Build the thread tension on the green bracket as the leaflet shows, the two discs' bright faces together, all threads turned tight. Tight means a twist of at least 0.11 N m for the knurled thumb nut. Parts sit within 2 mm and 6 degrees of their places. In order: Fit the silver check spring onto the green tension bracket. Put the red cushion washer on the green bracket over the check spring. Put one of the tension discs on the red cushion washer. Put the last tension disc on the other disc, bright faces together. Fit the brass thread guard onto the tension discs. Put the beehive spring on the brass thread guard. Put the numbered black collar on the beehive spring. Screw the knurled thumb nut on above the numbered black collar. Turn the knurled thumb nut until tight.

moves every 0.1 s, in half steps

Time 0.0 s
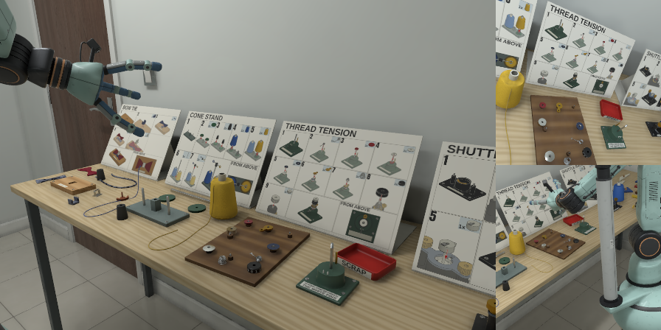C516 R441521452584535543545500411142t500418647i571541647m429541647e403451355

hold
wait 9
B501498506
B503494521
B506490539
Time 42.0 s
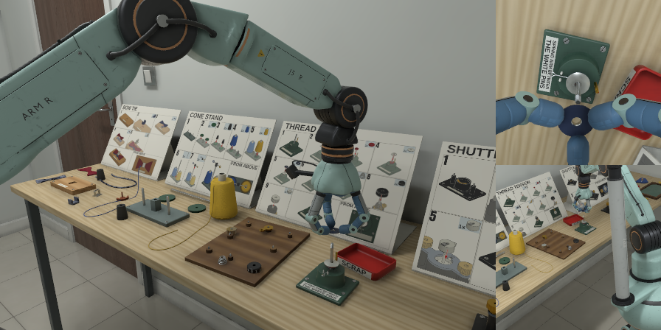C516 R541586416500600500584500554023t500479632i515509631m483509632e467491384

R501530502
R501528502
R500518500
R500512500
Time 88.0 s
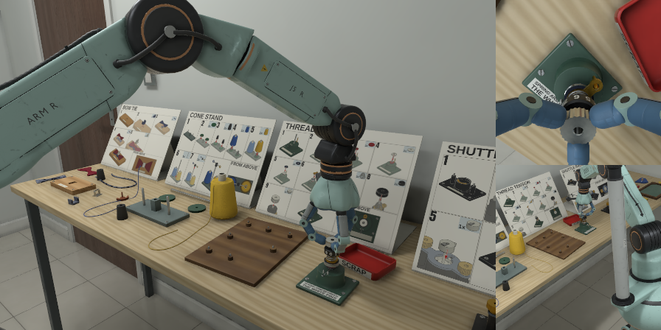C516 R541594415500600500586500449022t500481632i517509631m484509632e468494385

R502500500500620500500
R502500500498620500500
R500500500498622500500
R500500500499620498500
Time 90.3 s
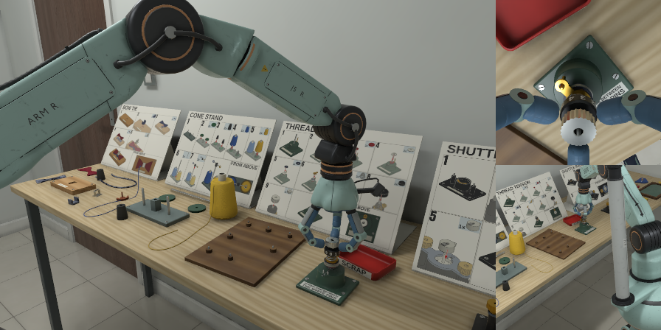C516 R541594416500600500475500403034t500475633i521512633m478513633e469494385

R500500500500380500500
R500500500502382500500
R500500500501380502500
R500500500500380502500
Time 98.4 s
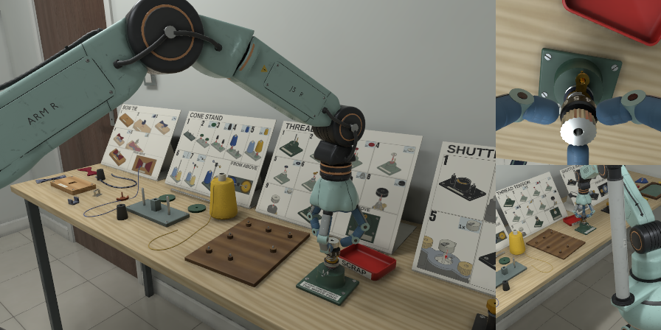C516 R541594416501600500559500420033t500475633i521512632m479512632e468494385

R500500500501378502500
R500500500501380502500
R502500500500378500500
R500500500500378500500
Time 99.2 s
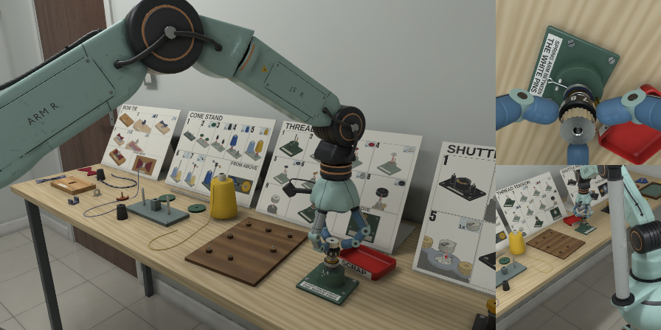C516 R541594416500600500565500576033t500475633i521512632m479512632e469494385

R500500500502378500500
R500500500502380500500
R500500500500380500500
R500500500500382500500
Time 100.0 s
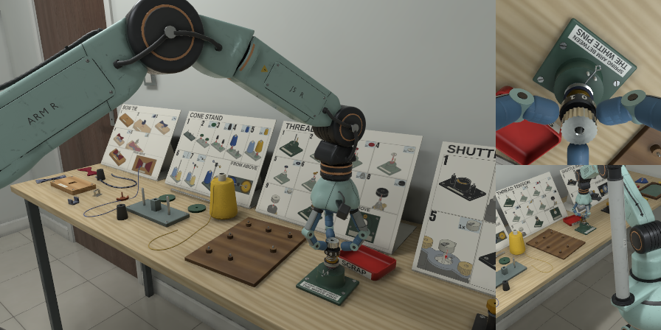C516 R541594416500600500417500556033t500475633i521512632m479512632e469494385

R500500500500380502500
R500500500500388500500t500507500i495498500m505498500
R500500500500432500500t500502500i499500500m501500500
R500500500500474500500t500503498i496498498m504498498
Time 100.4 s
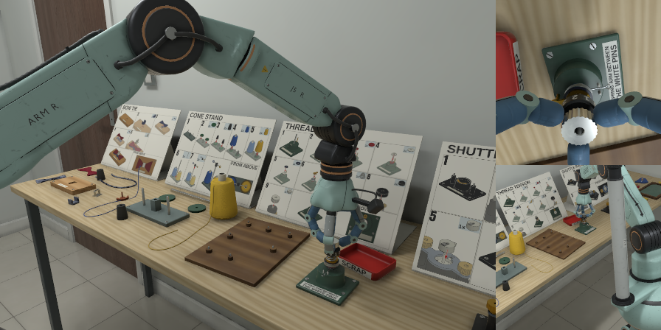C516 R541594416500600499401500483028t500478633i519511632m481511632e469494385

R500500500t500504500i496498500m504498500
Rt500504501i497498501m503498501
Rt500503501i502501501m499501501
Rt500499499i498499499m501499499
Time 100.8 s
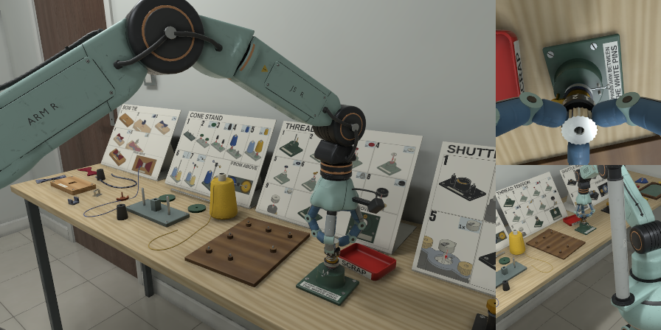C516 R541594416500600500401500483024t500481633i518510633m483510633e469494385

Rt500501497i495497496m505497496
Rt500504496i492495495m507496495
Rt500504498i493496496
Rm506497497
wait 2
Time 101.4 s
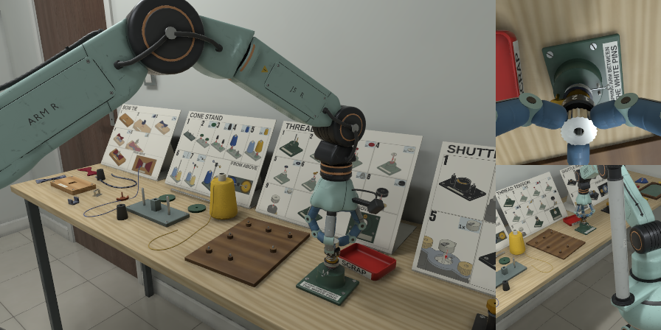C516 R541594416500600500401500483022t500481631i517510632m484509631e469494385

R500498500500550500500
R500500500500600498500
R500500500500618498500
R500500500500618500500
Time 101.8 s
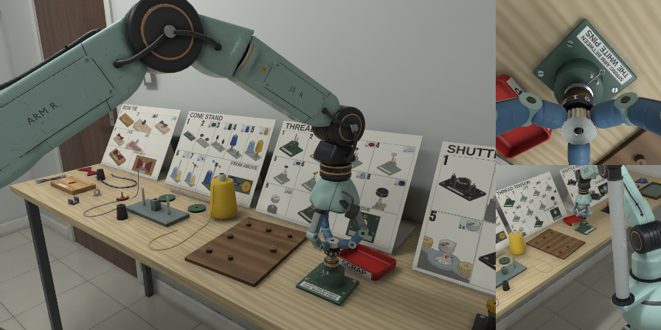C516 R541594416501600500413501549022t500481632i517509632m484510631e468494385

R500500500500620500500
R500500500500622500500
R500500500500622500500
R500500500500620500500
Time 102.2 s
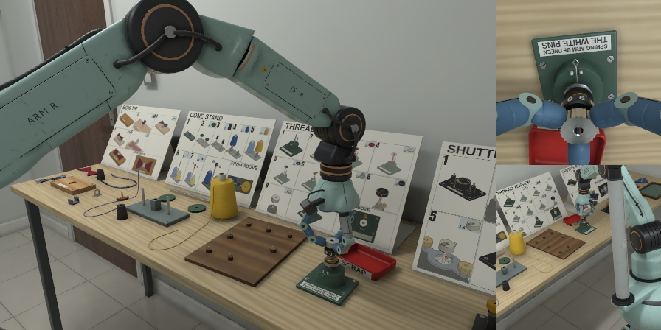C516 R541594416500600500475500597022t500481632i517509632m484510631e469494385

R500500500498620500500
R500500500500620500500
R500500500500618500500
R500500500500618500500
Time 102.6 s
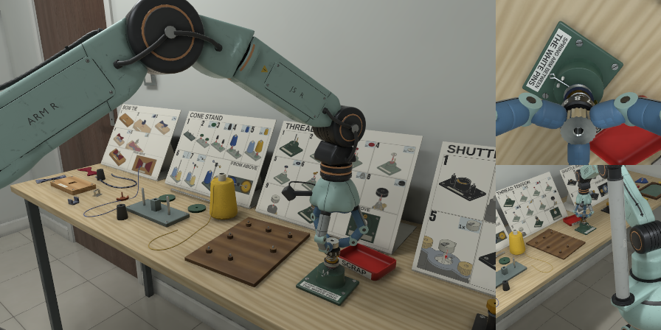C516 R541594416500600500568500573022t500481632i517509632m484509631e469494385

R500500500500620500500
R500500500500620500500
R500500500498618500500
R500500500498622500500
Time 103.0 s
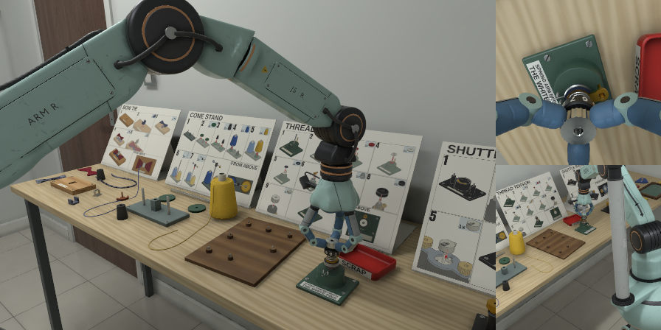C516 R541594415500600500600500503022t500481632i517509632m484509631e469494385

R500500500500618498500
R502500500500618498500
R502500500500620500500
R500500500500620500500
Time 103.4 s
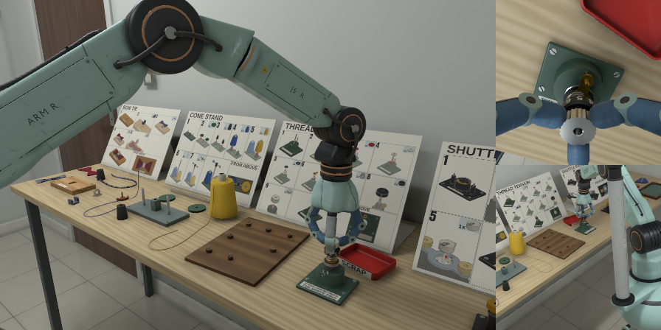C516 R541594415500600500565500424022t500481632i516509631m484509631e469494385

R500500500498622500500
R500500500498618500500
R502500500500620500500i494499497m505496497
R502500500500620498500
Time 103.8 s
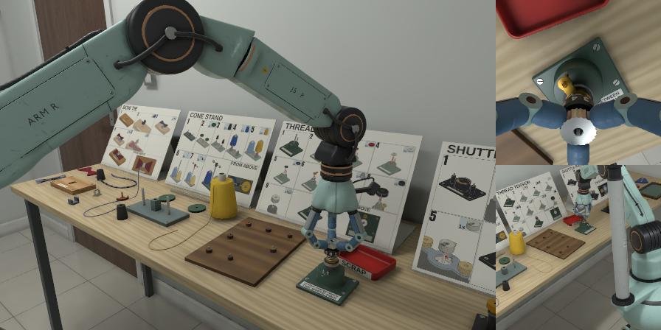C516 R541594415500600500470500405022t500481632i516510631m483509632e469494385

R500500500498618500500
R500500500498612500500t500502499i496498498m505497498
R500500500500570500500t500501499i499499499m502499499
Rt500499500i501500500m499501500
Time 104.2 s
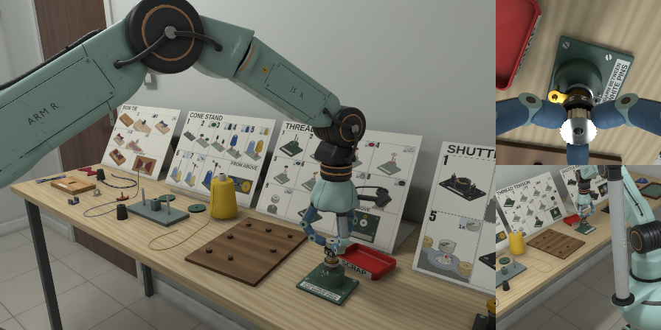C516 R541594416500600500418500442023t500481632i517510632m483509632e469494385

R502500500500504500500t500497500i502501500m497502500
Rt500496500i503502500m496502500
hold
Rt500498500
Rt500499500i502501500m499501500
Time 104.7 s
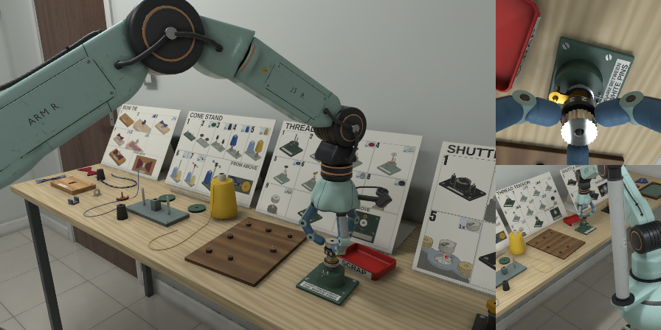C516 R541594416500600500418500442032t500476632i520512632m479512632e469494385

hold
Rt500499501
Ri501500501
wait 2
R500500500500450500500
R500500500500400500500
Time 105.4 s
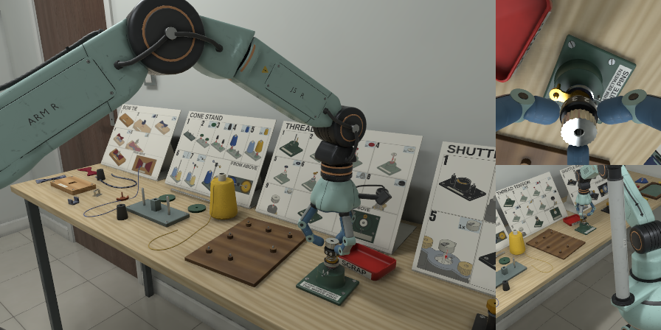C516 R541594416500600500436500423034t500475633i522512633m479512632e469494385

R500500500500384500500
R500500500500382500500
R498500500502380500500
R498500500501380502500
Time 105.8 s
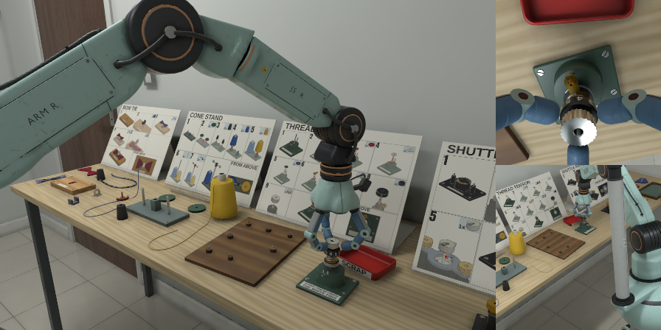C516 R541594416500600500518500402034t500475633i522512633m479512632e469494385

R500500500500380502500
R502500500500380500500
R500500500502380500500
R500500500502382500500
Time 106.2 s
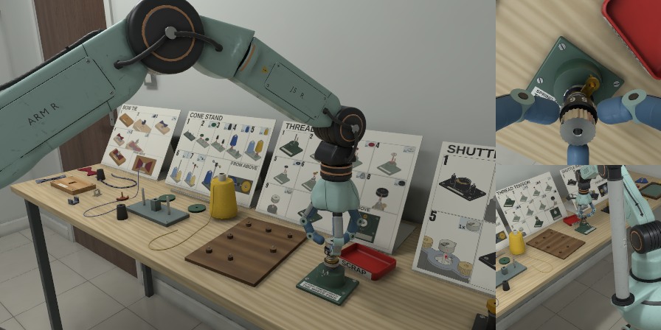C516 R541594416500600500588500452034t500475633i522512633m479512632e469494385

R500500500500382500500
R500500500500380500500
R500500500500382500500
R500500500500382500500
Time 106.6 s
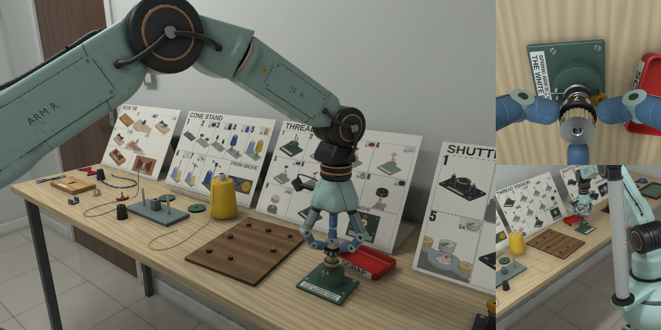C516 R541594416501600500592499539034t500475633i522512633m479512632e469494385

R500500500500380502500
R500500500500382502500
R500500500500382500500
R500500500502382500500
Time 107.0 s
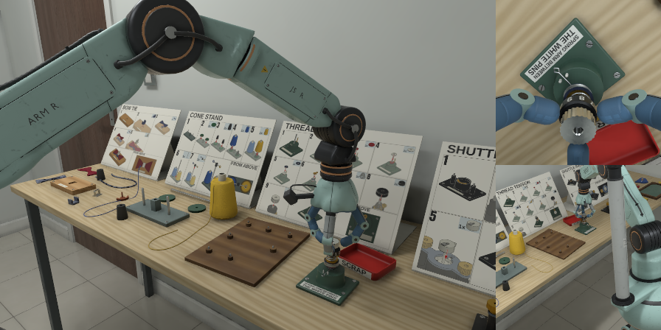C516 R541594416500600500529500596034t500475633i522512633m479512632e469494385

R500500500500382500500
R500500500500380500500
R500500500500380502500
R500500500500390502500t500506500i494497500m505498501
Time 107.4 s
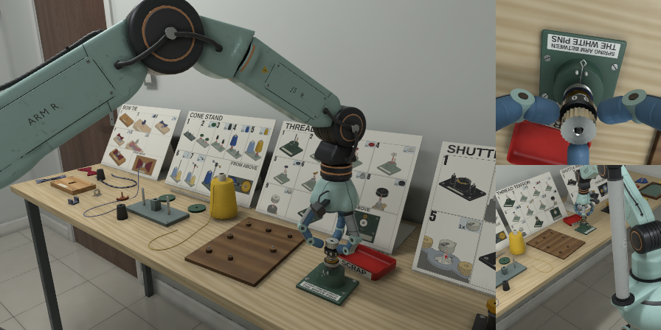C516 R541594416500600500453500588034t500475633i522512633m479512632e469494385

R500500500500430500500t500502499i498499499m501500500
Rt500505497i493496496m506497497
R500500500500496500500t500503500i495497500m504497500
Ri501500501m503498501
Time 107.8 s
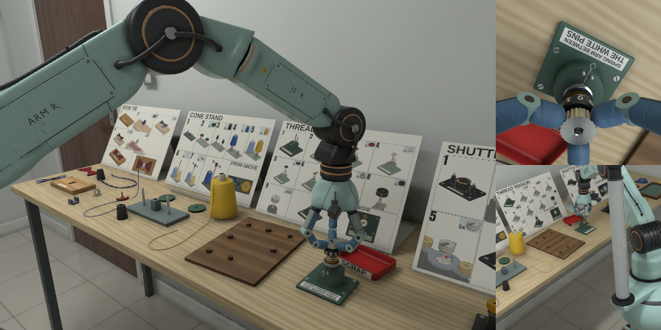C516 R541594416500600500428500569024t500480631i517510632m483510631e469494385

Rt500500499i497499499m502499499
Rt500504496i491495493m508496494
Rt500507494i487492490m511493491
R500500500500508500500t500505497i490494493m508495494
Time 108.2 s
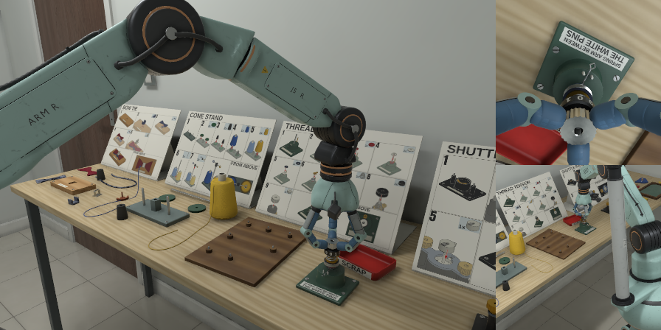C516 R541594416500600500428500569022t500481631i516510631m484509631e469494385

R500500500500550500500i491495495m507496496
R500498500500594498500
R500498500500612498500i491495494m508495495
R500500500500618500500t500506497i489494493m509494494
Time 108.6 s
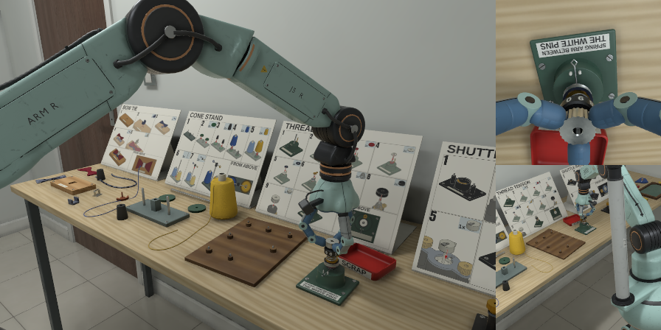C516 R541594416501600500488500599022t500480631i517508631m484509631e468494385

R500500500500618500500t500508496i488494492m511493493
R500498500500620500500i487494491m511493492
R500498500500618500500
R500498500500620500500
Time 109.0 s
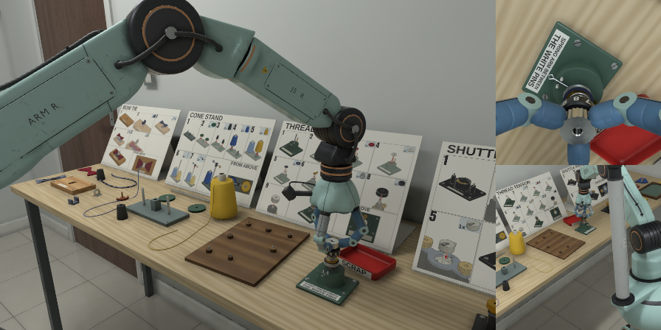C516 R541594416500600500562500579021t500481631i516508631m485509631e469494385

R500498500500620500500i487494492
R500498500500618500500
R500498500498616500500
R500498500498620500500
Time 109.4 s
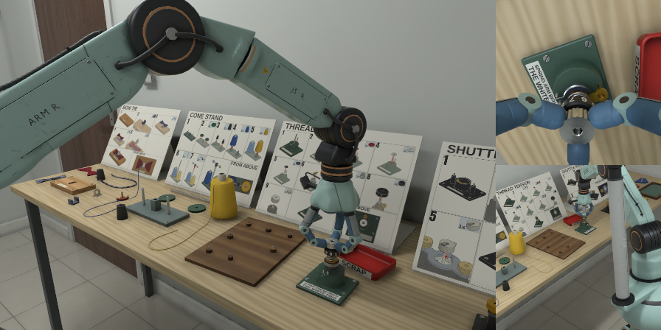C516 R541594415500600500600500502021t500481631i516508631m484509631e469495385

R500498500500620498500
R500498502500620498500
R500498502498618500500
R500498502498620500500t500507496i489496493m509492493
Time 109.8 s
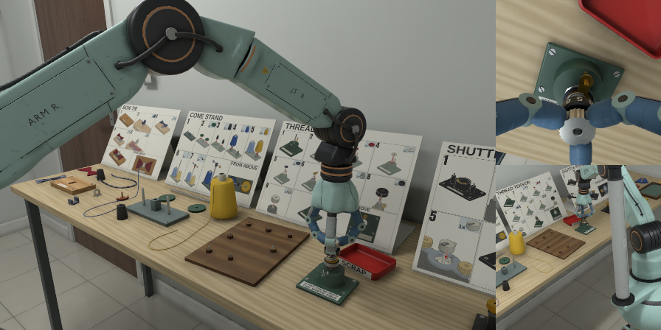C516 R541595415500600500556500417021t500481631i517507631m485511631e469494385

R500498500500620498500t500508495i487496492m510491492
R500498500500622498500m509489492
R500498500498622500500i486498492
R500498500498620500500
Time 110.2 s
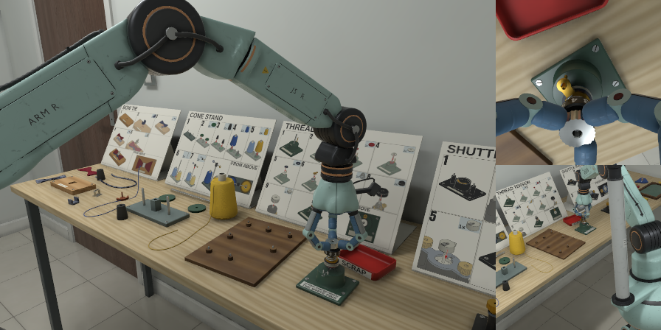C516 R541595415500600500470500405020t500482630i516503630m487514631e469494385

R498498501500618500500t500507496i486503493m507485492
R498496501500612500500m506483491
R498496501500572500500i485505493m505481491
hold
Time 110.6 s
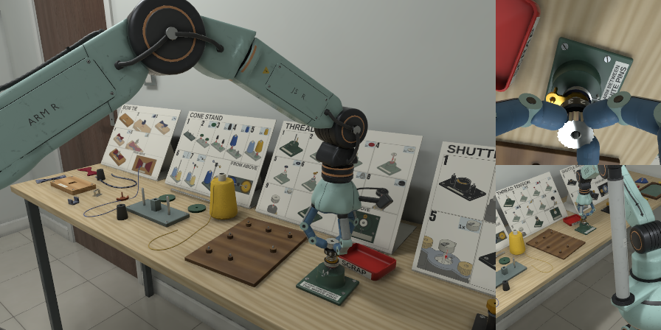C516 R541595415500600501419500441020t500481631i515505630m489516630e469494384

Ri487503493m503479491
R499498506498502500500
hold
Rt500508495i488503493m503479491
Rt500506497i492499496m504485494
Rt500502499i497501499m502496499
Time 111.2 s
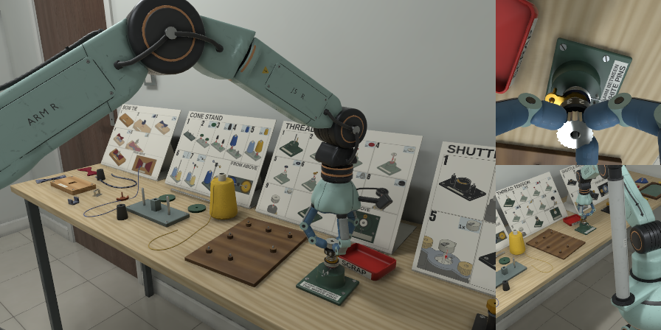C516 R541595415500600500418500442020t500481631i514505630m488515630e469494384

Rt500499500i501500500m499500500
Rt500497500i502502500m497501500
Rt500495500i503503499m494501499
Rt500494501i505506500m493500501
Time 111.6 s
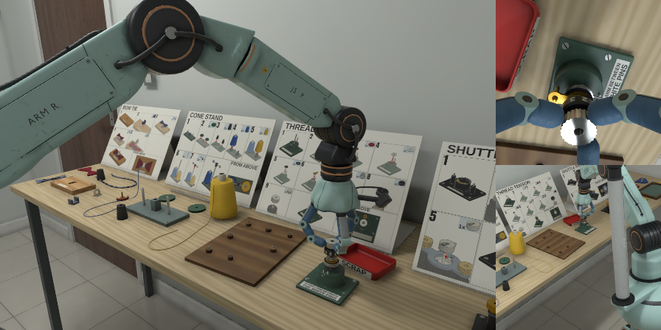C516 R541594416500600500418500442027t500478631i519507631m486517630e469494385

Rt500497501i505507501m492497502
Ri504506501
R500498500t500500501i501502501m497497501
R500488500
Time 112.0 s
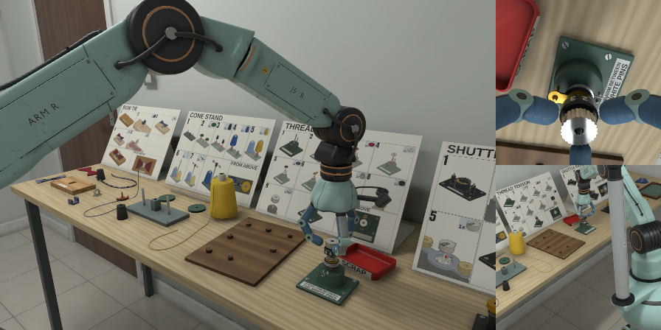C516 R541594416500600500418500442036t500474632i523513632m478514632e469494385

R500476500m499499500
R500458500500500498500
R498442500503500495500
R495430497508500484500
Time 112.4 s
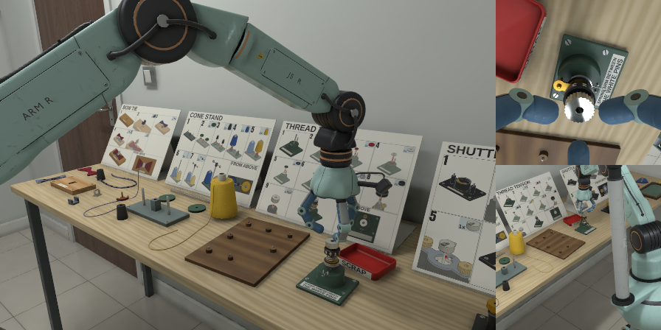C516 R541586416502600501418502442036t500474633i522513632m478513632e466489383

R491428494513500472500
R487428495515500467500
R485434494517500465500
R483436494518500463500
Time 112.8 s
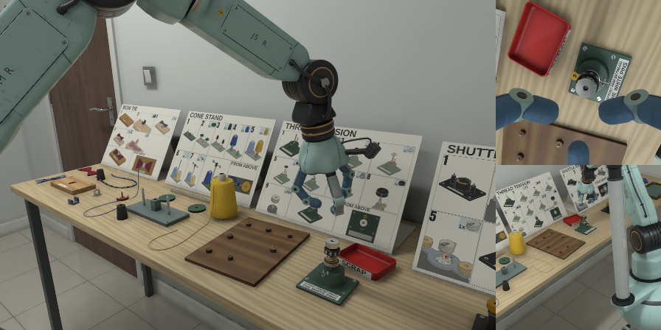C516 R539570415525596512422527444036t500474633i522513632m478513632e451472377

R484434492515500465500
R485444492511500474500
R491456496508500484500
R494478499504500491500
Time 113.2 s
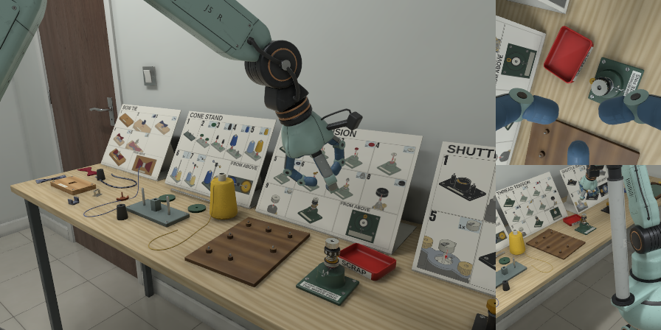C516 R536558414545587521430548448036t500474633i522513632m478513632e438462371

R498494500
hold
hold
hold
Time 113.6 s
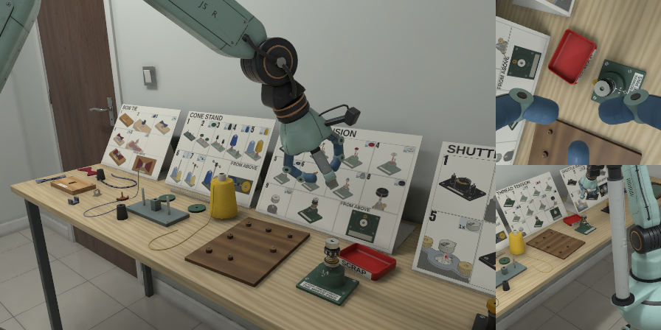C516 R536557413546586521430550448036t500474633i522513632m478513632e437462371

hold
hold
hold
hold
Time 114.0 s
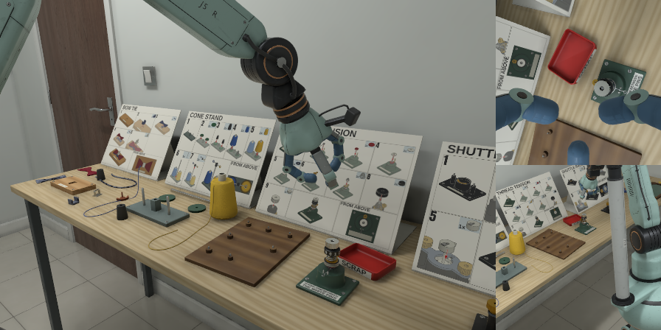C516 R536557413546586521430549448036t500474633i522513632m478513632e437462371

hold
hold
hold
hold
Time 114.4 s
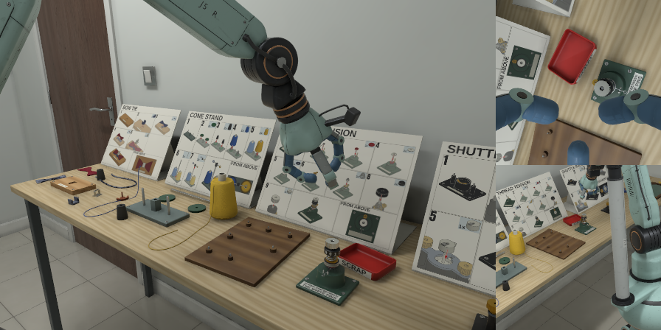C516 R536557413546586521430549448036t500474633i522513632m478513632e437462371

done
